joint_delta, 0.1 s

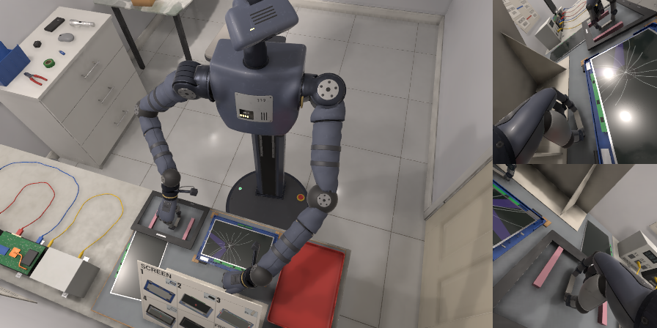R joints -11 51 -27 113 6 -53 58, 400 -309 28, 0 0 -100, 99 -14 0, 23, tips 14 20 124, 15 70 125, 6 45 63, -10 43 57, -22 42 51. L joints 58 9 -86 43 104 -43 -63, 591 -7 28, 0 0 -100, -19 98 -1, 22, tips 14 -21 124, 15 -72 126, 6 -45 62, -10 -43 56, -22 -42 51. Torso joints 845. Base. Camera 805 183 1283, -50 -17 -85, -20 98 -8

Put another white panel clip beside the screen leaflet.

R501500500500501499500485t500507499i500493499m500500500r500500500l500500500 L500499500498500500500485t501492498i500508498m500500500r500500500l501500500
